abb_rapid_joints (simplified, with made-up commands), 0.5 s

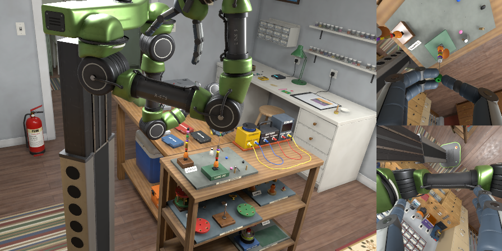R joints 0 77 113 0 110 1, 307 -207 1678, -37 -2 -93, 93 -1 -37, 126, tips 0 -75 145, 12 74 147, -12 74 147. L joints 45 -6 128 30 -92 153, 383 424 1109, 0 -15 -99, 100 10 -1, 4, tips 0 12 129, 12 -9 130, -12 -8 131. Torso joints 821. Base. Camera 587 -1089 1884, -22 87 -44, 96 28 8
T_ROB_R: MoveAbsJ [-0.4,76.9,112.6,0.1,109.6,0.8], v10, fine, tool0;
T_ROB_R: g_MoveTo 126.1;
T_ROB_R: Set_thumb [0.0,-75.3,145.4];
T_ROB_R: Set_index [11.5,73.6,146.7];
T_ROB_R: Set_middle [-11.5,73.6,146.7];
T_ROB_L: MoveAbsJ [45.2,-6.0,127.8,29.7,-92.4,152.6], v10, fine, tool0;
T_ROB_L: g_MoveTo 3.7;
T_ROB_L: Set_thumb [0.0,12.1,129.0];
T_ROB_L: Set_index [11.5,-9.2,130.4];
T_ROB_L: Set_middle [-11.5,-8.2,131.1];
Set_torso [820.7];
Set_base [0.0,0.0,0.0];

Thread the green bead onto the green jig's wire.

T_ROB_R: Set_thumb [0.0,-74.9,145.6];
T_ROB_L: MoveAbsJ [45.1,-7.0,125.4,29.6,-89.5,151.0], v40, fine, tool0;
T_ROB_L: g_MoveTo 0.0;
T_ROB_L: Set_thumb [0.0,10.1,128.0];
T_ROB_L: Set_index [11.5,-7.4,129.7];
T_ROB_L: Set_middle [-11.5,-6.7,129.7];
Set_base [0.0,-0.2,0.0];
